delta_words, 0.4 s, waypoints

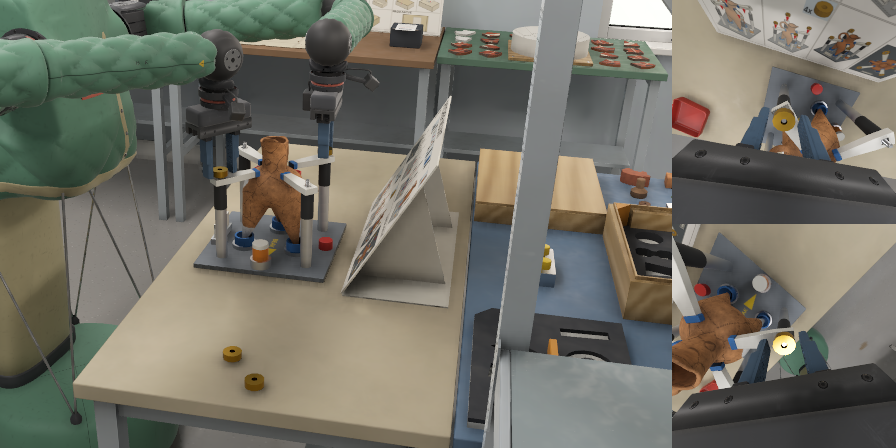R -192 562 1438, 0 100 0, -74 0 -67, 41. L -1 562 1571, 0 100 0, -14 0 -99, 41. Camera 752, 1 42 91, 100 -3 0

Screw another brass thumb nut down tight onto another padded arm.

R up 12 tipaway 0 L up 14 tipaway 0
